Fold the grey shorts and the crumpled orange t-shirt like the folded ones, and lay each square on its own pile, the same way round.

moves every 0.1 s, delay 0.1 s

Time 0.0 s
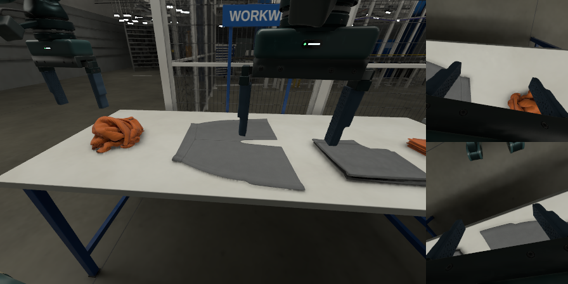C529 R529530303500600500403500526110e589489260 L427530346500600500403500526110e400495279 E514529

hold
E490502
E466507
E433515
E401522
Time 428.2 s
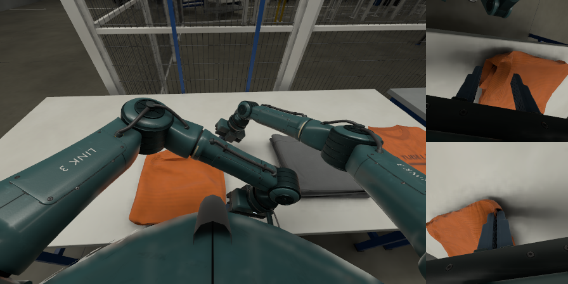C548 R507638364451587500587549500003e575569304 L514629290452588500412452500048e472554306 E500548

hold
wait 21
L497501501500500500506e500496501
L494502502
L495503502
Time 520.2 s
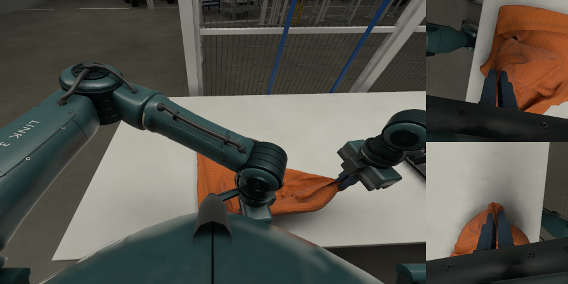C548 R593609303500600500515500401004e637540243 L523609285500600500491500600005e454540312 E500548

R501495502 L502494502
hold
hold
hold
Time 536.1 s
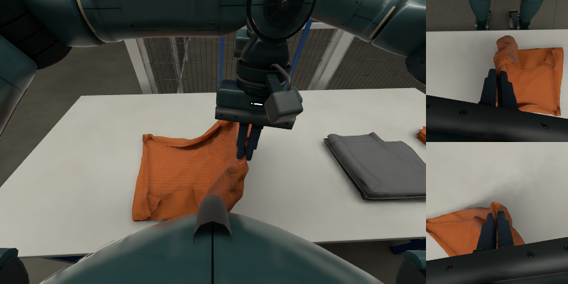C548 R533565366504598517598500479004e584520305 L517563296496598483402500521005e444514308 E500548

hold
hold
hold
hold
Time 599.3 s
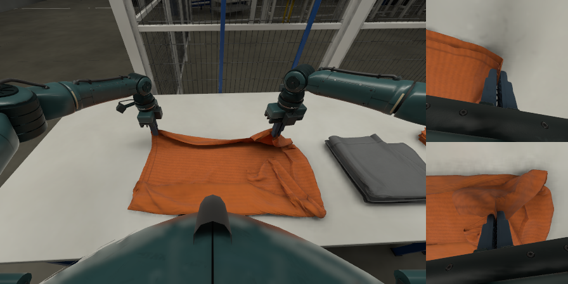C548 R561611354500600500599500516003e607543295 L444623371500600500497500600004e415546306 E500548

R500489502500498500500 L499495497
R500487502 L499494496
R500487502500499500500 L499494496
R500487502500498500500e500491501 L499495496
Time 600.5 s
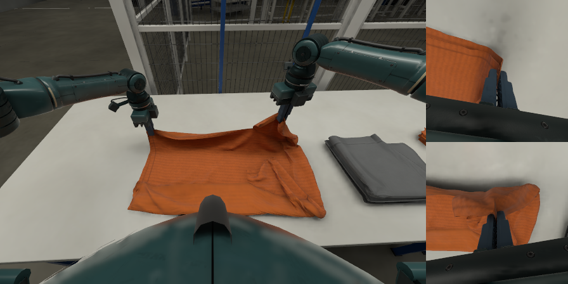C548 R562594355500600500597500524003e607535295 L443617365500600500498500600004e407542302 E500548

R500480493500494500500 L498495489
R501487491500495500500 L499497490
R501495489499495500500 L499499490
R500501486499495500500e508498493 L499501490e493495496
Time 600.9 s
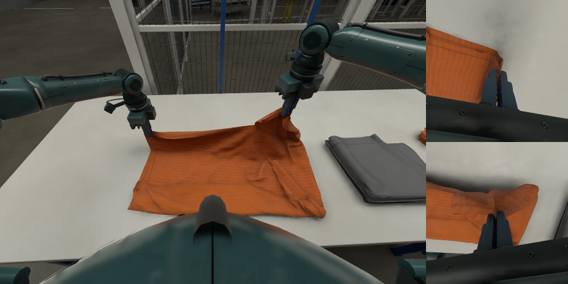C548 R562586351500600500594500533003e609532294 L443615360500600500498500600004e403540300 E500548

R499505483500495500500e510498491 L499502491
R500508479500496500500 L500503491
R500510478500496500500 L500503491
R499512477500496500500 L499504492
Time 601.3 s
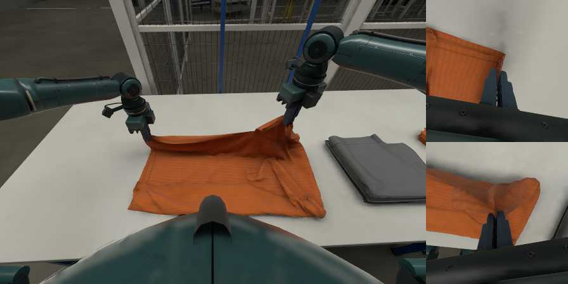C548 R562588343500600500592500540003e613532290 L442616356500600500498500600004e400539298 E500548

R499512478500496500500 L499505492
R499512479499496500500 L500505492
R500512481499496500500 L499504493
R500512483500496500500 L499504493
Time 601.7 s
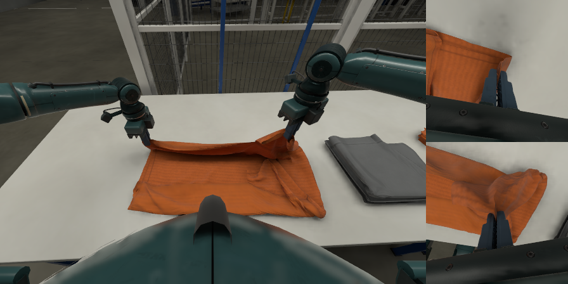C548 R561594334500600500589500545003e618535285 L442618353500600500497500600004e398540297 E500548

R499512485500497500500 L500504494
R499512486500497500500 L500504494
R500512486500497500500 L499504494
R500512487500498500500 L499504495
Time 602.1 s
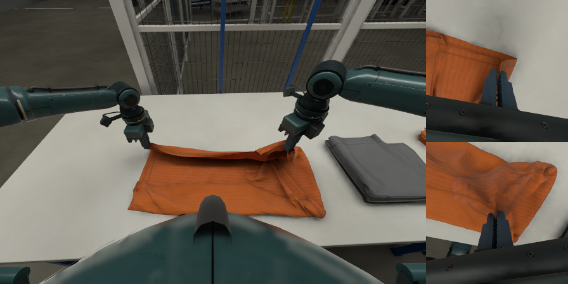C548 R561598328500600500587500549003e620537282 L442619350500600500498500600004e397540296 E500548

R499512489500498500500 L500504495
R499512490500497500500 L500504496
R500512490 L499504496
R500512491500498500500e503501497 L500504496
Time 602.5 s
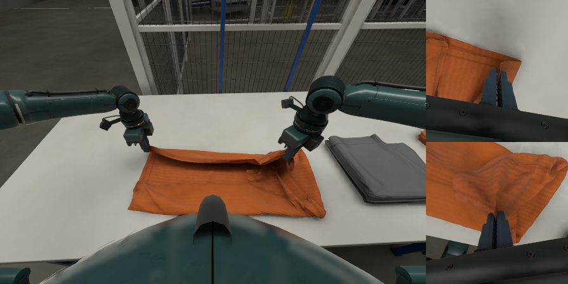C548 R561604322500600500585499553003e622539280 L442621348500600500498500600004e396541295 E500548

R500512491500498500500 L500504497
R499511492500498500500 L500503497
R499511493499498500500 L500503497
R500511493500498500500 L499503497
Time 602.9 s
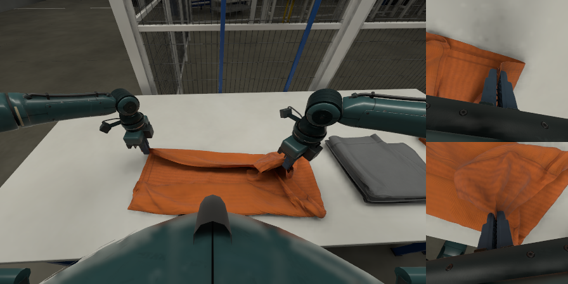C548 R560609319500600500584500555003e623540279 L442622347500600500498500600004e395541294 E500548

R500510494500498501500 L499503498
R500506496
hold
L500500500
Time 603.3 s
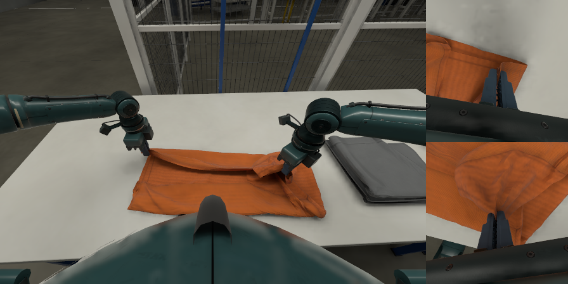C548 R560613316499600500582501557003e623542278 L441624346500600500497500600004e395542294 E500548

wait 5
R500504499 L500502500
R500508499 L500504499
R500510499 L500506499
R499511499 L500506499
R500513498 L500506499e502499502
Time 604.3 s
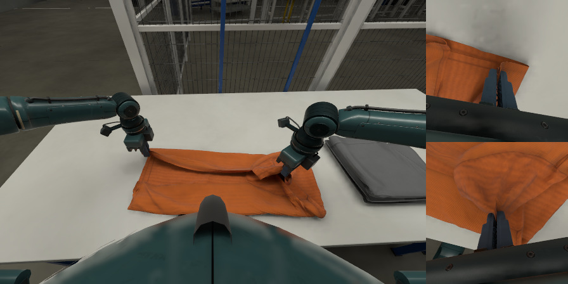C548 R560615316499600500582501557003e623543278 L441625345500600500498500600004e395543294 E500548

R500514498 L500506499
R500514497 L500506499
R500515497 L500508499
R500515497 L500508498
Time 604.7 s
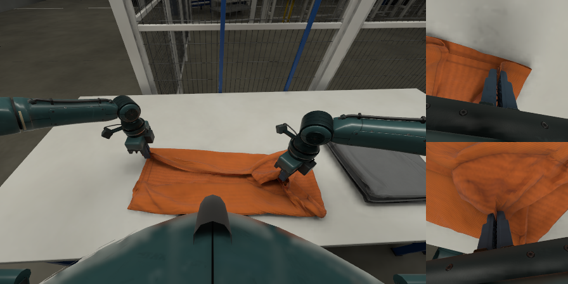C548 R560621315500600500582501557003e623545279 L441627345500600500497500600004e395542294 E500548

R499514498 L500507498
R499512497e497501503 L500506498
R500511497 L500505499
R500510498 L500504499
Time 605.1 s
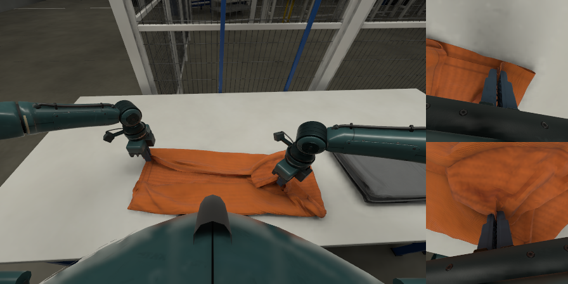C548 R560628313500600500582501557003e622548279 L441631344500600500497500600004e396544294 E500548

R500509497 L500504499
R500504499 L500502499
hold
R500500500
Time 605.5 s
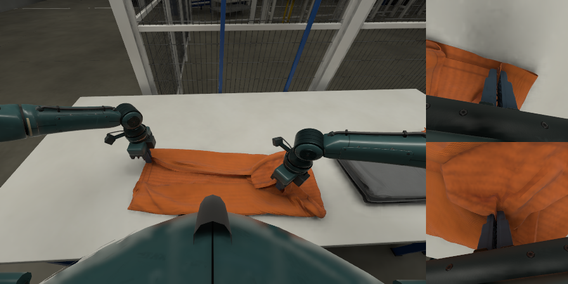C548 R560631313500600500582500557003e622549279 L441633344500600500497500600004e396545294 E500548

L500500500
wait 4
R499500500
hold
hold
hold
R500500499500500500510 L500500500500500500510
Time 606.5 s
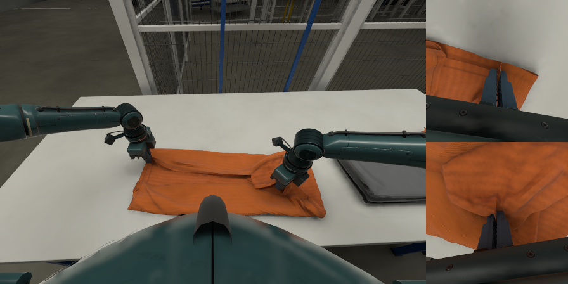C548 R560631313500600500582500557003e622549280 L441633344500600500497500600004e396545294 E500548

R500500499500500500505 L500500500500500500505
R500500499500500499509 L500500499500500500508
R500500499 L500500498
R499499498500500500511 L500500497500500500509
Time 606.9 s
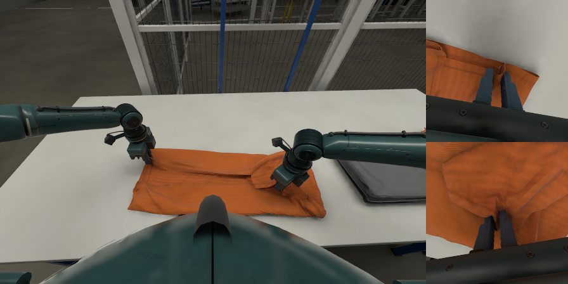C548 R560631312500600500582500557013e622549280 L442633343500600500497500600015e396545294 E500548

R499499497 L500500496
R499498496500500500507 L500499495500500500508
R498498495 L500499493
R497498493 L500500489
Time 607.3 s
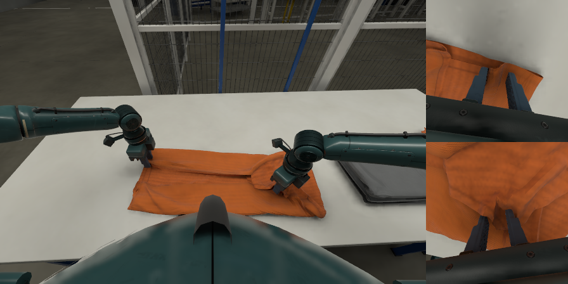C548 R559631311500600500582500557028e622549279 L442632342500600500498500600031e395545294 E500548

R495498488 L500500483
R494497487500500500504 L500498480500500500504
R496496490 L499496480
R499490495500500500503 L499492484
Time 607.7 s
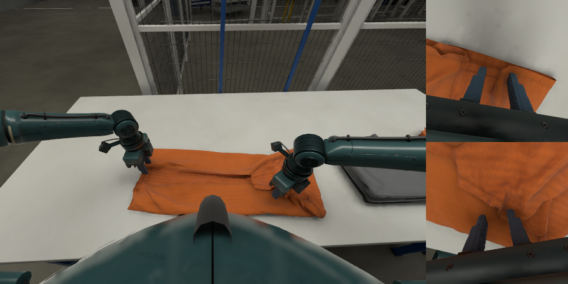C548 R557629306500600500582500557032e622549279 L441632334500600500497500600035e391544291 E500548

R503481500 L498484489
R506476503500500500503 L496478493500499500503
R509477504500501500500 L495478493
R510480506500504500500 L495481492500495500500
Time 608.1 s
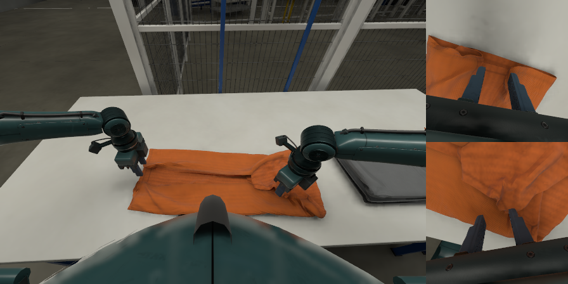C548 R559621306500600500583500556038e624546277 L440624329500600500497500600038e387541286 E500548

R511483507500507500500 L494484492500490500500
R511485508500509500500e503496494 L494485492500488500500e493492491
R512487509500509500500e504493493 L495487492499487500500e494492491
R513487511500509500500 L495488492499487500503
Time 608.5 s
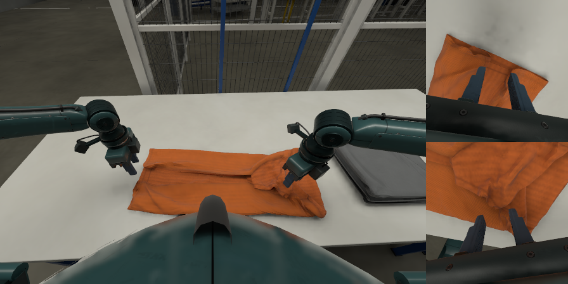C548 R564613309500600500588500547038e627543273 L437617326500600501482499598038e383538281 E500548

R514489512500509500500 L495489493500488500500
R514490513500509500503 L494490493500488500500
R514491513500508500500 L494491493500488500500
R514492513500507500500 L494492493500489500500
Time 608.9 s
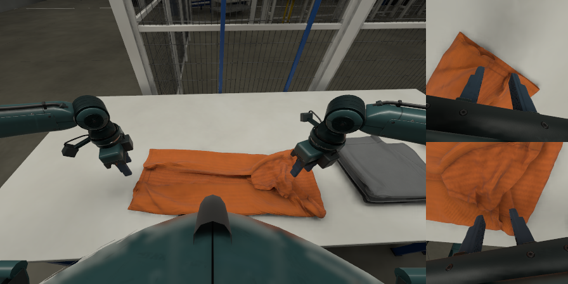C548 R570609315500600500594500534041e628541270 L435612322500600500464500593041e380536277 E500548

R514493513500507500500 L495493494500490500500
R514494513500507500500 L495494494500491500500
R514496513500506500500 L496496494500491500500
R513497513500506500500 L496497495500491500500
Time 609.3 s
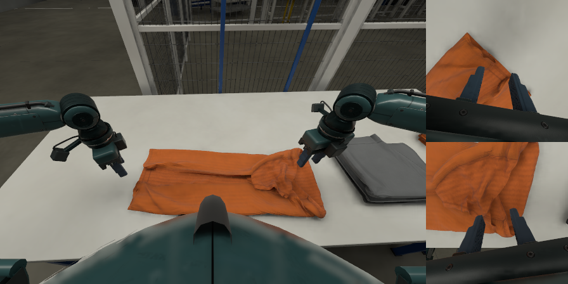C548 R576606320500600500597500524041e629540268 L433609320500600500450500586041e378536273 E500548

R513497513500506500500 L495497495500492500500
R513498513500505500500 L495498495500493500500
R513499512500505500500 L496499495500493500500
R510500509500504500500 L497499496500494500500
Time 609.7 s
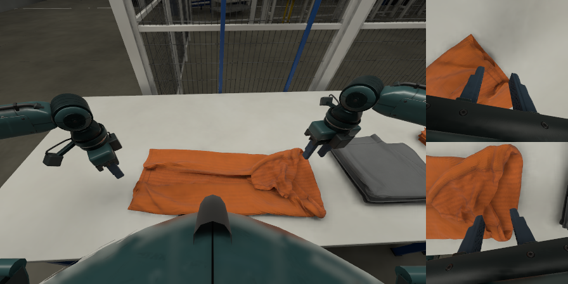C548 R582605326500600500599500516041e629539268 L431608317500600500440500580041e376536270 E500548

R504500505
hold
hold
hold
B500501500
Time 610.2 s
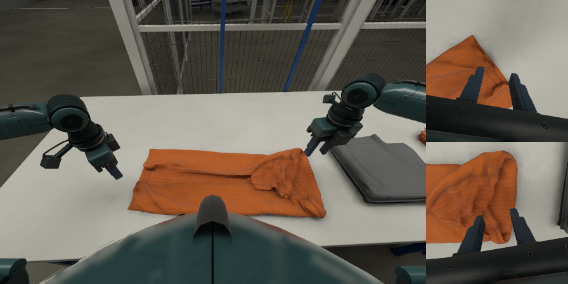C548 R584605328500600500599500513041e629540269 L430608317500600500436500577041e375536268 E500548

B499505500
B499510500
B499516500
B499521500
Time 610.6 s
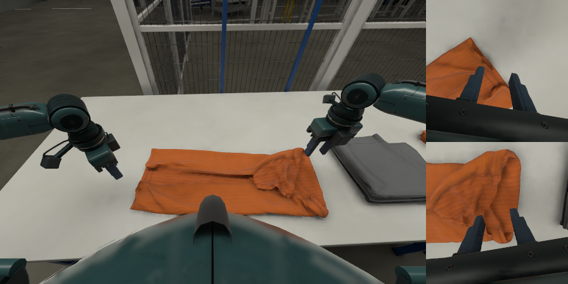C548 R584605328499600500599501513041e630540269 L430608317500600500437500577041e376536268 E500548

R500500500 B499525500
L499500500 B498528500
B498531501
B498533501
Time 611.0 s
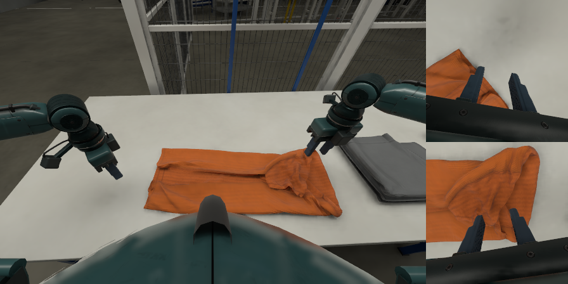C548 R584605328500600500599501513041e629540269 L430608317500600500437500577041e375536268 E500548

B498535500
B498536500
B498536500
B498535500
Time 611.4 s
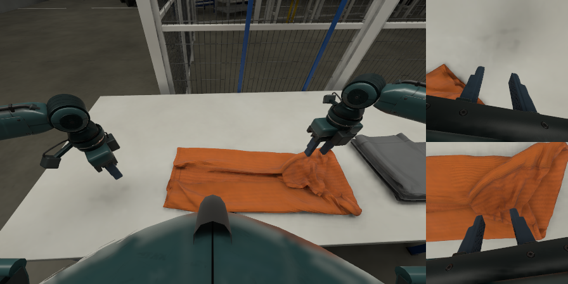C548 R584605328500600500599500513041e631540269 L430608317500600500437500577041e377536268 E500548

B498533500
B498530500
B498527500
B498523501
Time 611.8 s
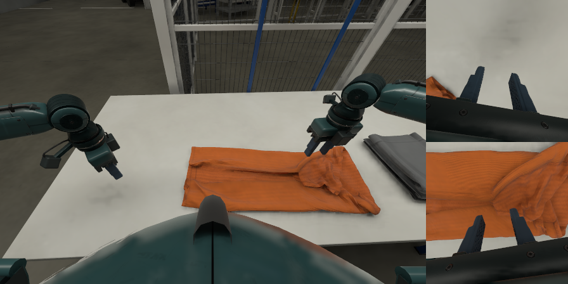C548 R584605328500600500599500513041e631540269 L430608317500600500437500577041e377536268 E500548

B499519501
B499514500
B500509500
hold
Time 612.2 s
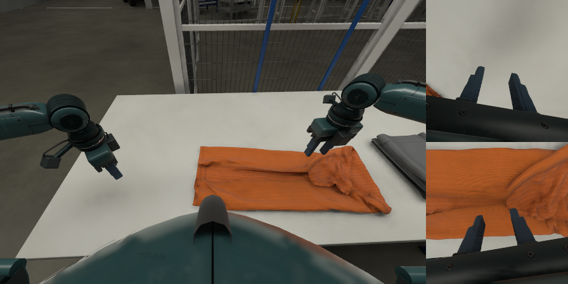C548 R584605328500600500599500513041e629540269 L430608317500600500437500577041e375536268 E500548

hold
hold
hold
hold
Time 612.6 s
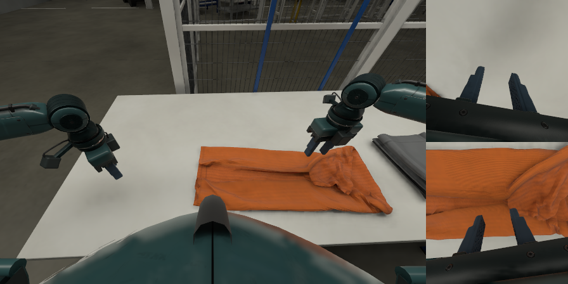C548 R584605328500600500599500513041e629540269 L430608317500600500437500577041e375536268 E500548

R492500503 L505500500500498500500
R484500506500501500500 L510500499500496500500
R481500507 L511500499500495500500
R481500507500501500500 L512500499500495500500
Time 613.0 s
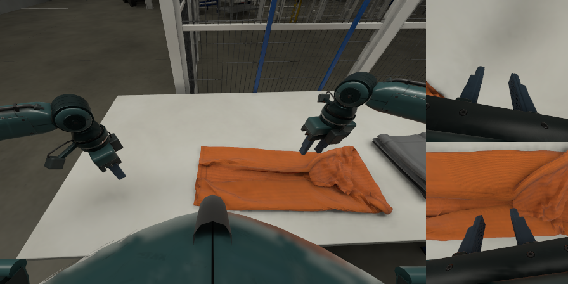C548 R579605329500600500599500513041e628540271 L433608316500600500433500575041e376536270 E500548

R481501507500502500500 L513500498500495500500
R479501508 L513501498500494500500
R478500508500501500500 L514501499500494500500
R477500508500501500500 L515500499500494500500
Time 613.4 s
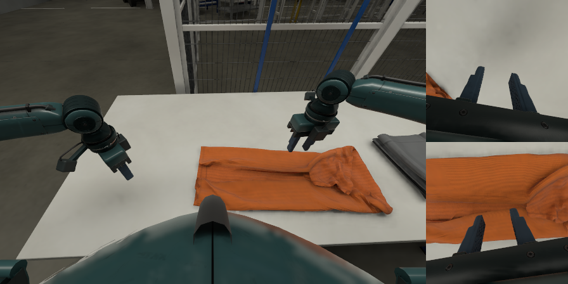C548 R570605333500600500599500511041e623540279 L438608316500600500427500569041e378536274 E500548

R476501509500502500500 L515500498500494500500
R473502509 L516501497500493500500
R472502509500501500500e482498519 L517501498500493499500
R472502509500502501500 L518501498500493499500
